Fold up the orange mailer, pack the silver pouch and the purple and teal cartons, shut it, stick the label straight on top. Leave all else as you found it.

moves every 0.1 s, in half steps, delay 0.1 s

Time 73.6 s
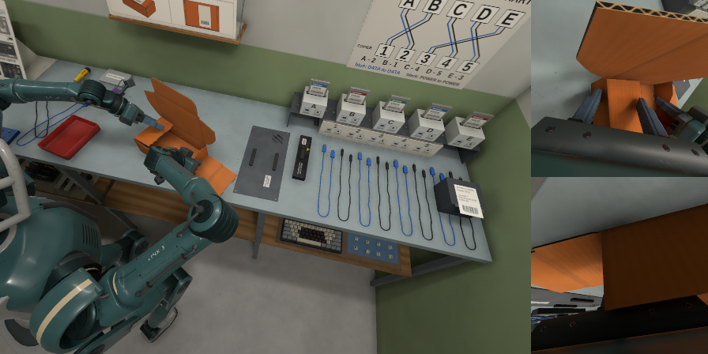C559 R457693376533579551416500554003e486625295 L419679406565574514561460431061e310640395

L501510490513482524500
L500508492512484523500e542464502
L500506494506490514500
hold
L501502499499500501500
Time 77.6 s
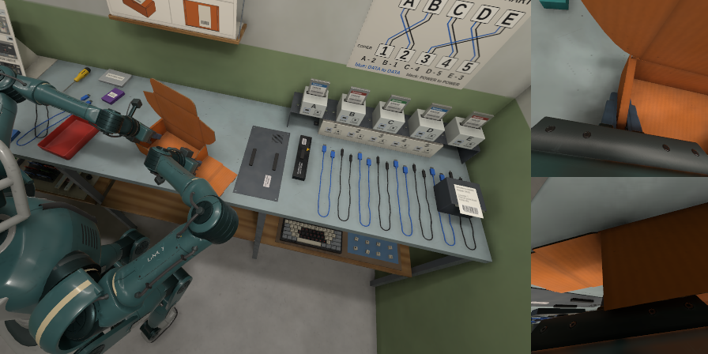C559 R457693376533579551416500554003e486625296 L413694406529584546585500447009e326634397

R503508503500500500511 L504530499501502504500
R501494501 L504524501504502507500
R496462493499500501500 L504522501504502507500
R491430483494500506500
R498420479478498520500
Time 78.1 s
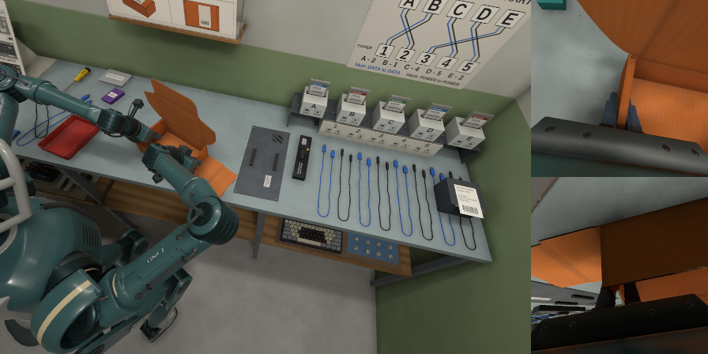C559 R455685374531581549416499554014e486622292 L413694406528584546584502446009e327634397

R505428480464496534500
R506456489473496527500
hold
hold
hold
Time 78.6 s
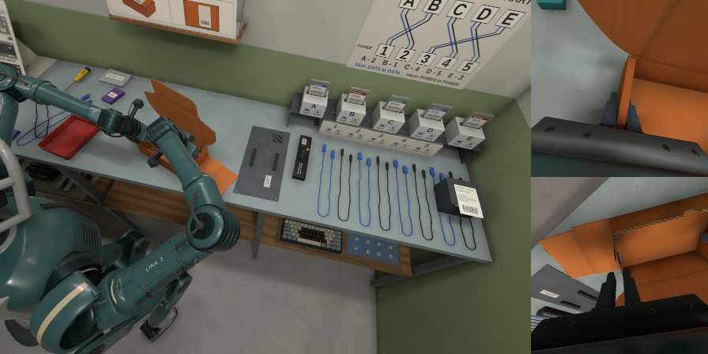C559 R456675371515593534415495553014e488620289 L413694406528584546584502446009e327634397

R511506483492510520486
R521510464483520540500
R521514464481522545500
R511522474481520543500
R503546483482518533500
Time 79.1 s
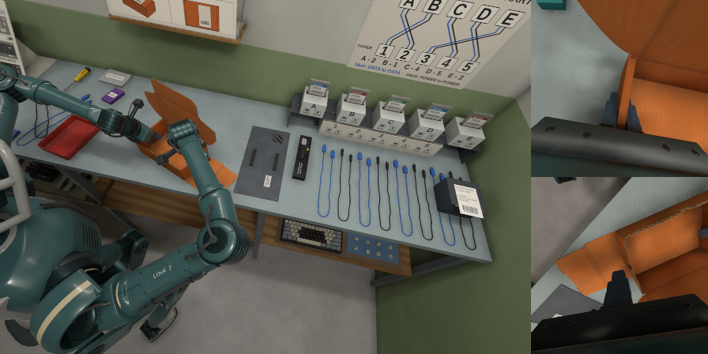C559 R459678364490597521429478566000e494627283 L413694406528584546584501446009e327634397

R498568487485514521500e513534498
R496562496487508516500e506528508
R493544507490502513500e500524517
R480528526492494509500
R471514538494488506500
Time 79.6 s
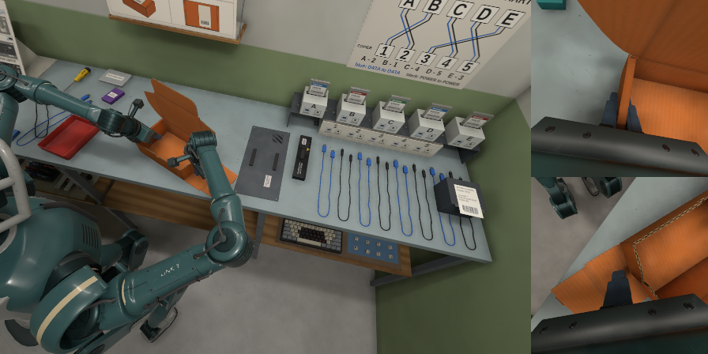C559 R457691364476596511436476573000e494635288 L413694406528584546584501446009e327634397

R459506536497484503500
R455502526497484503500
R452500515497484503500
R452502503497484503500
R453502491497486506500
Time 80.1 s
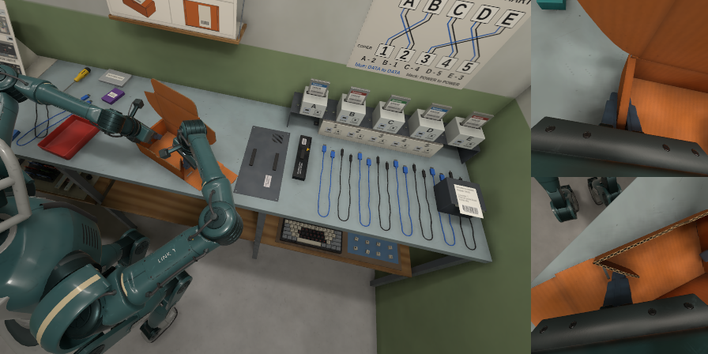C559 R444692370472596504426476563000e489636298 L413694406528584546584501446009e327634397

R457502483497486506500
R474502489
hold
R497500497
hold
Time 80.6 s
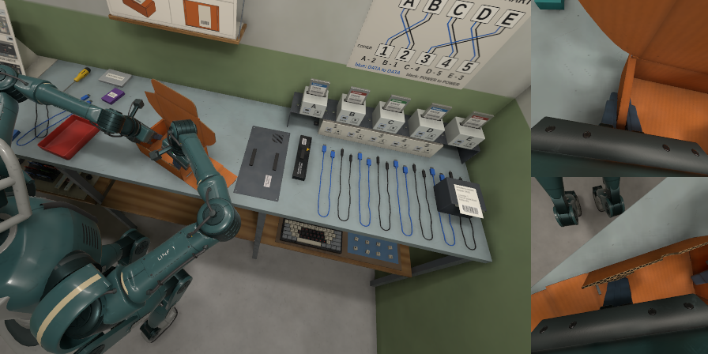C559 R438692367470595501423475558000e488637299 L413694406529584546584501445009e327634397

hold
R500498500
R507474504e494482500
R519444513500498500500
R545428517504498490500
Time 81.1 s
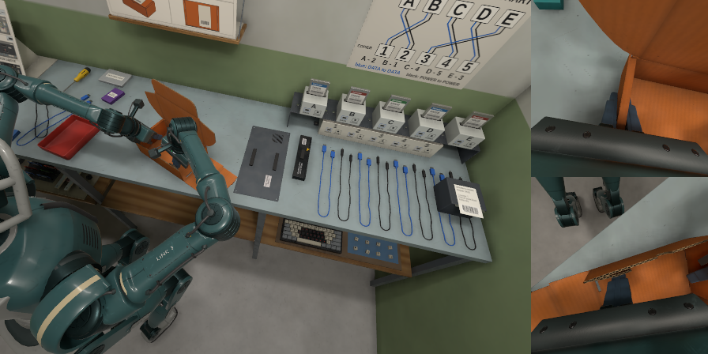C559 R440685368470595501422475558000e487633299 L413694406529584545583501445009e327634397

R569428512507498482500
R588452496504496479500
R596484479501496479500
R601508465500496480500e526492453
R604520454498496482500e531498443
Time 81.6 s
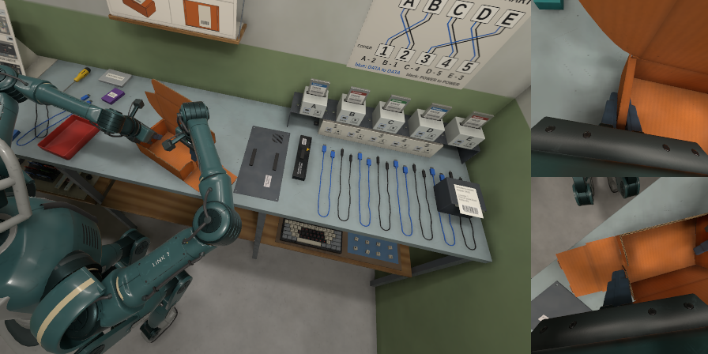C559 R463675365488599504417488554000e490627291 L413694406529584545583501445009e327634397

R600532444497496486500e535510436
R591542435497498489500e535516433
R576554429496500490500
R560560430496500493500
R536558454496500496500
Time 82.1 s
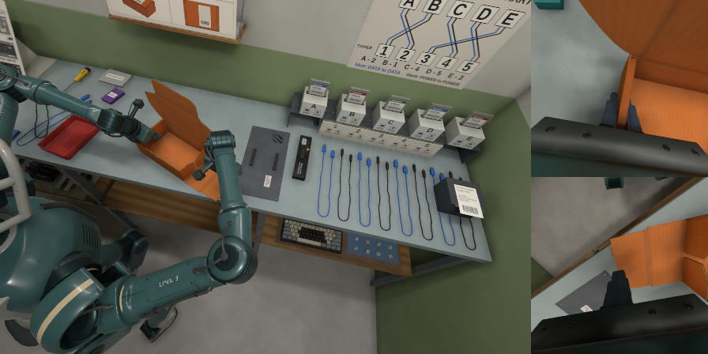C559 R484685349498600502415498553000e498631276 L413694406529584545583501445009e327634397

R514550483
R503542497
R501534499
R499520501
R500508503
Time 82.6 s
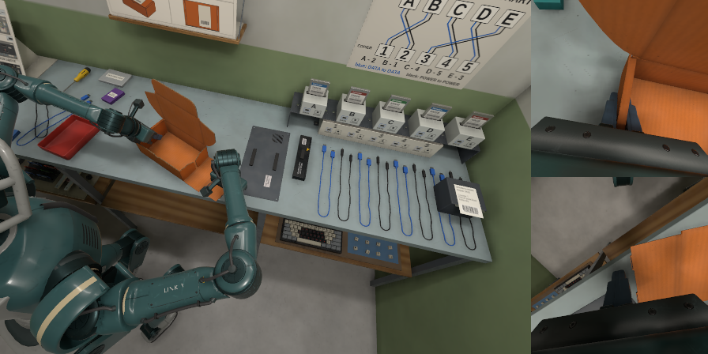C559 R487696344500600501415499553000e501636270 L413694406529584546583501445009e327634397

hold
hold
R489508509499502501500
R479508513499504501500
R475508514
R480508512
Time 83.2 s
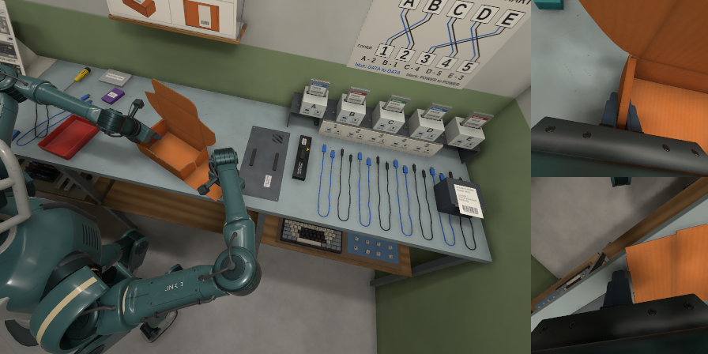C559 R485696345500600500417500555000e500636272 L413694406529584546583501445009e327634397

R489506509
R492504509500500503500
R492500509
R492494509
R490488507
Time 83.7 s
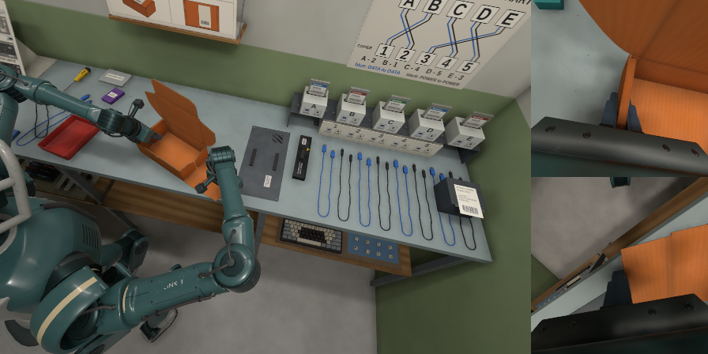C559 R484696346501600499417501555000e500636273 L413694406529584546583501445009e326634397

R489480509
R486470511
R480462514e492478509
R476462519
R472464520
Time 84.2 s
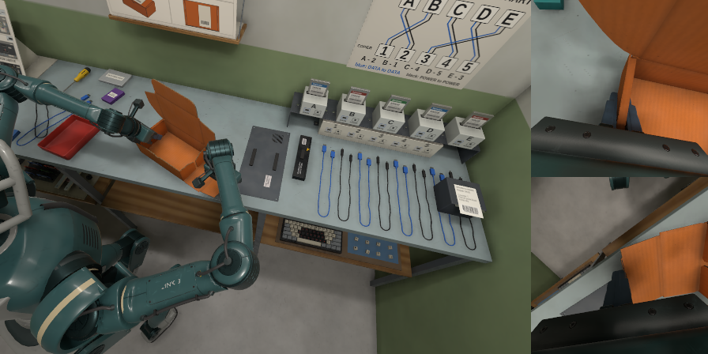C559 R483687347501600499417501555000e498631275 L413694406529584546583501445009e326634397

R469472523
R472478520
R493488507
R518502490
R538528478
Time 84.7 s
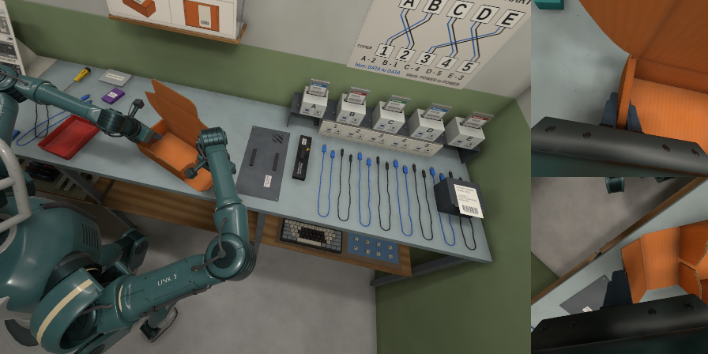C559 R480682348500600499416500555000e497630276 L413694406529584546584501445009e327634397

R542556474
R530566481
R511560494e507518493
R493536507
R485512513501500501500
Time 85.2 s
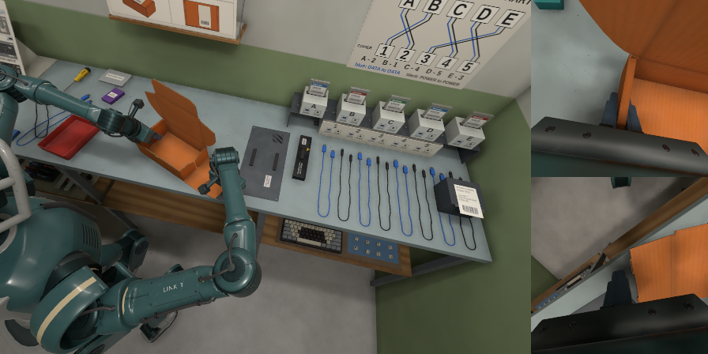C559 R486696345499600500417500555000e500635272 L413694406529584546584501445009e327634397

R485500513506500508500
R487494510510500515500
R490484510514500520500
R486476511514500522500
R482468516514500522500
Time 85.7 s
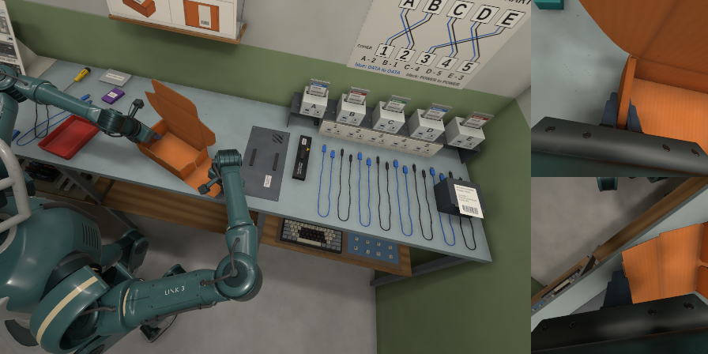C559 R483693347488599508417485554000e501637269 L413694406529584546583501445009e327634397

R478464517514500522500
R475466520513500521500
R472470523511500517500
R475472534518500510500
R481476543523500503500
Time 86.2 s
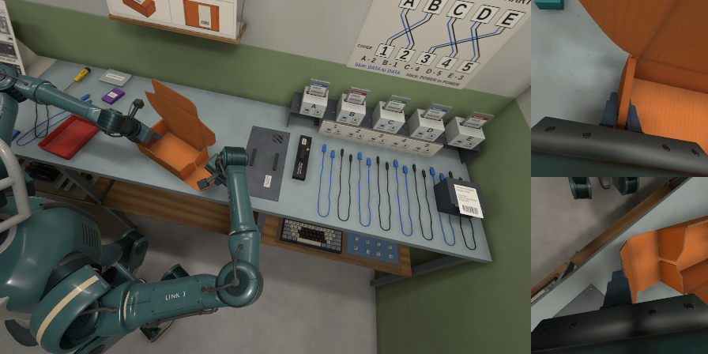C559 R475683353470593523422462550000e502639266 L413694406529584546584501445009e327634397

R489486528514500500500
R496496513
hold
hold
R497492523518500496540e500494489
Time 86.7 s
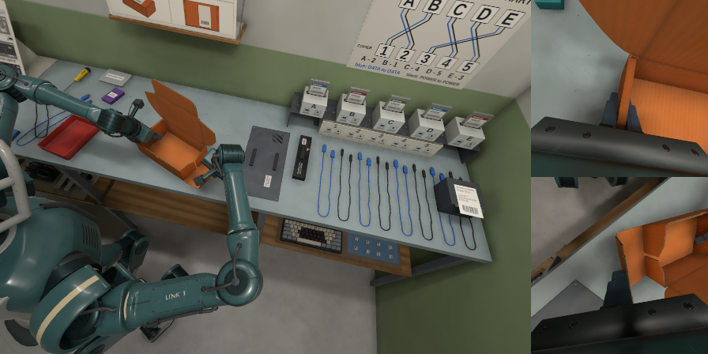C559 R474681356470591529422459547000e502639267 L413694406529584546584501445009e327634397

R495480542537500491540
R488478552542498488540
R481486557542496488540
R476494553542494491540
R474502544541492495534
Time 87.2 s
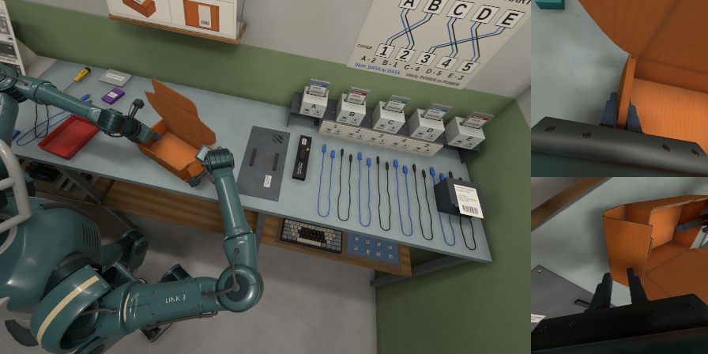C559 R469676369476577560416453528035e502640264 L413694406528584546584501446009e327634397

R469506537528492500500
R465510533513494504500
R462510530504496507500
R463512526
R465512524e492490534
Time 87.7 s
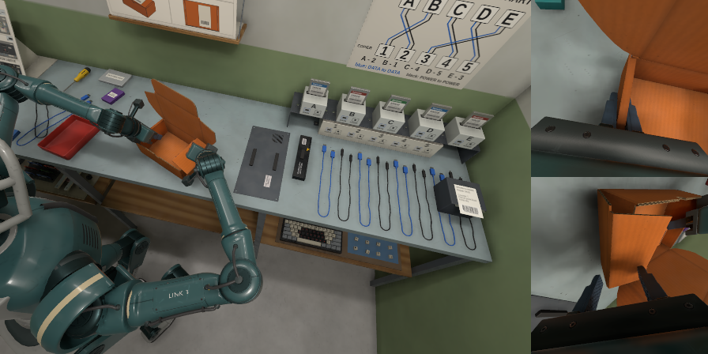C559 R460678378471567569417447516060e502643270 L413694406528584546584501445009e327634397

R466512523499500499500
R476512516491508489500
R487512504484516479500
R493512499483518475500
R494512497483518475500
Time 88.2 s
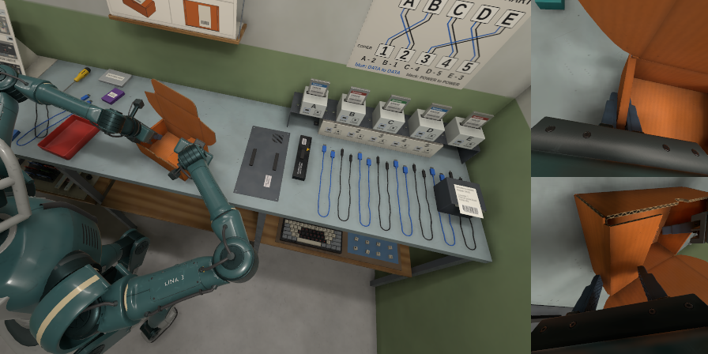C559 R454680380487575565413461529061e498635280 L413694406528584546584501445009e327634397

R496510496483518475500
R497510494481518476500
R500506497489512486500
hold
hold
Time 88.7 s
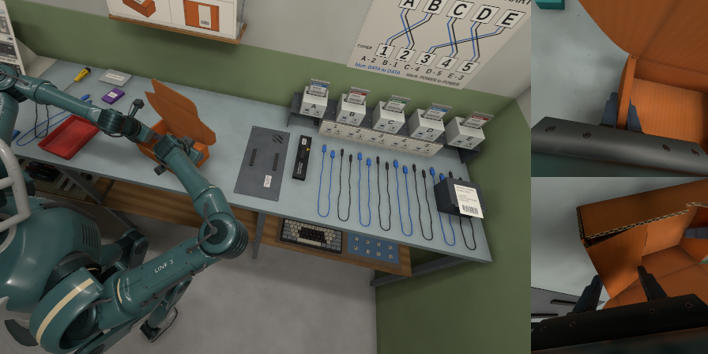C559 R453682379508582557412479543060e492628288 L413694406528584546584501445009e327634397

hold
R506512494494506492473
R510522487489512483500
R508528489486514480500e472478531
R506534494486514480500
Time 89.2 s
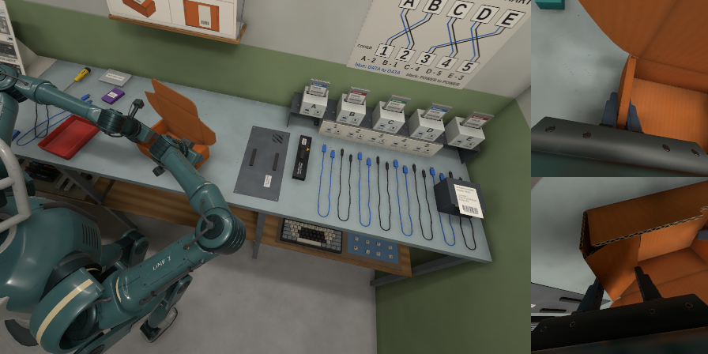C559 R455685377520584550414490550042e489625291 L413694406528584546584501445009e327634397

R503536497491510486500
R503534500496506490500
R503522500
R501508501
R503504500500500500500
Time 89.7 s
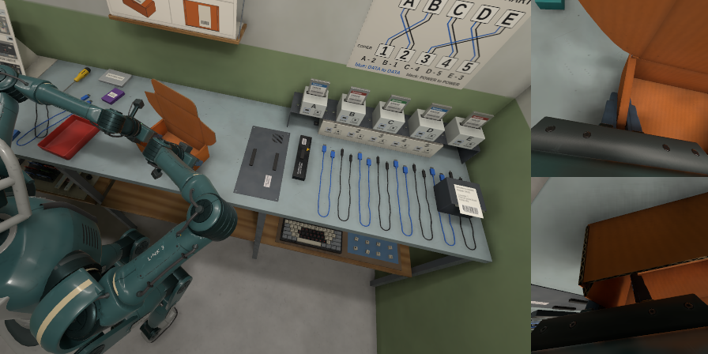C559 R455691377529584545416499555034e486625296 L413694406528584546584501445009e327634397

hold
hold
R508504497500500500474
R514504494
R515502493499502499500
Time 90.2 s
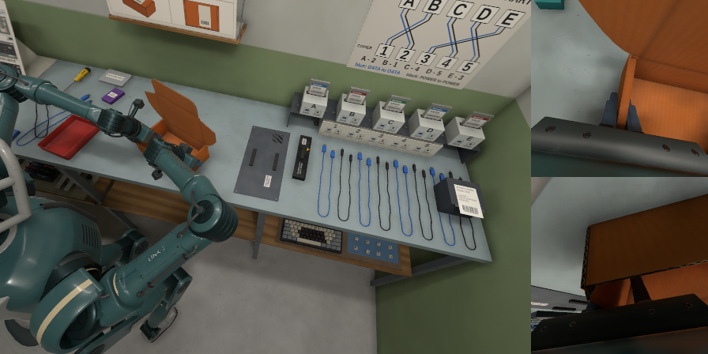C559 R456691376529584546416499555023e487626295 L413694406529584546584501445009e327634397

R513500496
hold
hold
hold
R503500503500500500497
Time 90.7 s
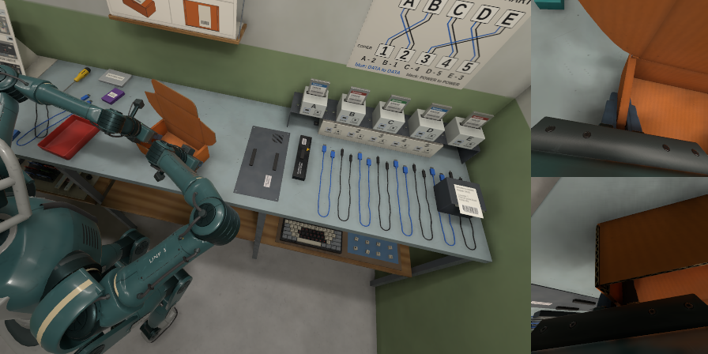C559 R457691375530584545417500555010e487626294 L413694406529584546584501445009e327634397

hold
hold
hold
R500514503
R500528503
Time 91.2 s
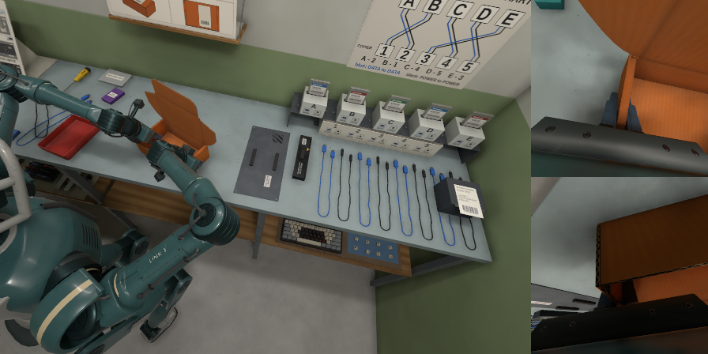C559 R457692375530584546417500555009e487626295 L413694406528584546584501446009e327634397

R501542501
R500552500
R500550500
hold
hold
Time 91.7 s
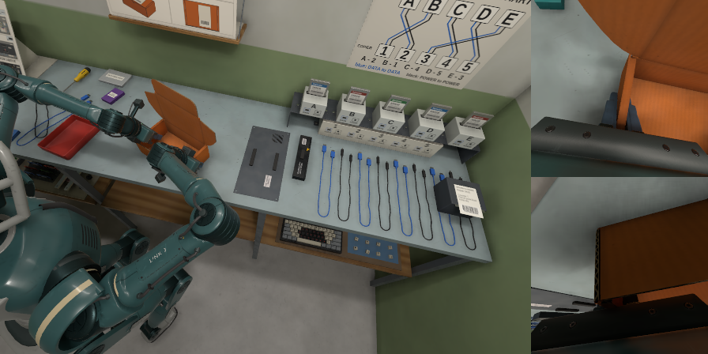C559 R457694375530584546417500555010e487627295 L413694406528584546584501446009e327634397

hold
hold
R501518501500500500519 L500508503501500501519
R500490500 L501488499500500500500
R491440486 L491442486e484468490
R481398470503502503500 L480400472501498499500e476450482
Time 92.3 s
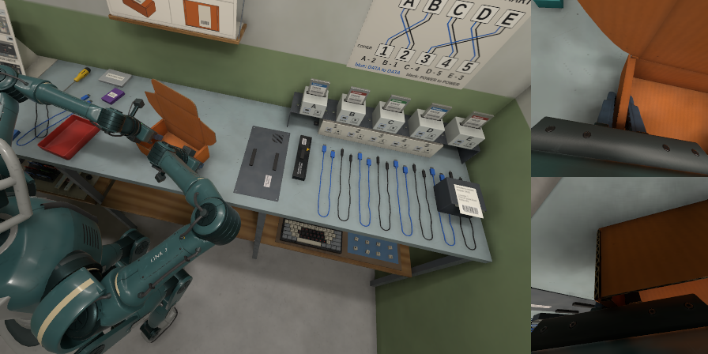C559 R457691375530585544417500555024e487624293 L413692405529585544584500445026e325631396

R481404470499506510500 L479404473491494497500
R493434482493512521500 L481432487479488499500
R504458484489520534500 L480456500465480496500
R513468481488526544500 L476466504455474495500
R514474480486528545500 L473472507450472493500
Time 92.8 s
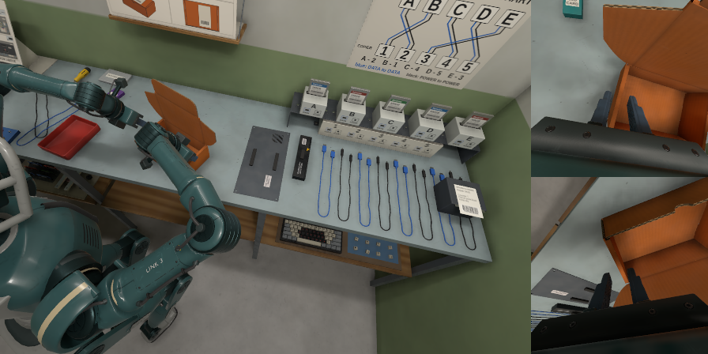C559 R455671368517591537425487565028e490620285 L408671401528591531589488457028e319626393

R515474481486530545500 L475472509453470493500
R520468486486536540500e507502484 L479466513460464498500
R527462493486542531500 L485460521465458502500
R531456503485546527500 L490456530469454503500e514482497
R534454511483546528500 L496456535469452503500e523478497
